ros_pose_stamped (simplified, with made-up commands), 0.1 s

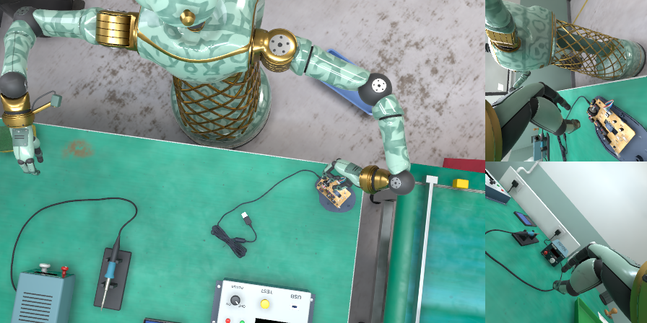R 398 -331 903, 40 5 -92, 91 11 40, 10, tips 12 23 105, 13 56 105, 5 37 62. L 334 360 818, 42 -33 -84, 62 79 0, 13, tips 13 -21 105, 13 -58 106, 6 -36 62. Camera 443 167 2066, -10 -2 -99, -14 99 -1
right_pose: {position: {x: 0.3979, y: -0.3307, z: 0.9034}, orientation: {x: 0.649, y: 0.732, z: 0.154, w: 0.136}}
right_gripper: {position: 0.0105}
right_thumb: {thumb_x: 0.0124, thumb_y: 0.0231, thumb_z: 0.1047}
right_index: {index_x: 0.0126, index_y: 0.0556, index_z: 0.1054}
right_middle: {middle_x: 0.0054, middle_y: 0.0367, middle_z: 0.0622}
left_pose: {position: {x: 0.3343, y: 0.3601, z: 0.8179}, orientation: {x: 0.312, y: 0.908, z: -0.093, w: 0.265}}
left_gripper: {position: 0.0129}
left_thumb: {thumb_x: 0.0132, thumb_y: -0.0214, thumb_z: 0.1046}
left_index: {index_x: 0.0131, index_y: -0.0576, index_z: 0.1057}
left_middle: {middle_x: 0.0056, middle_y: -0.0362, middle_z: 0.0624}

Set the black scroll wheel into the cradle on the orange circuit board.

right_pose: {position: {x: 0.3978, y: -0.3306, z: 0.9035}, orientation: {x: 0.649, y: 0.732, z: 0.154, w: 0.136}}
right_gripper: {position: 0.0109}
right_thumb: {thumb_x: 0.0123, thumb_y: 0.0223, thumb_z: 0.1043}
right_index: {index_x: 0.0126, index_y: 0.0556, index_z: 0.1058}
right_middle: {middle_x: 0.0053, middle_y: 0.0367, middle_z: 0.0628}
left_pose: {position: {x: 0.3342, y: 0.3599, z: 0.8178}, orientation: {x: 0.312, y: 0.908, z: -0.093, w: 0.265}}
left_gripper: {position: 0.0131}
left_thumb: {thumb_x: 0.0130, thumb_y: -0.0212, thumb_z: 0.1046}
left_index: {index_x: 0.0131, index_y: -0.0575, index_z: 0.1057}
left_middle: {middle_x: 0.0055, middle_y: -0.0366, middle_z: 0.0618}
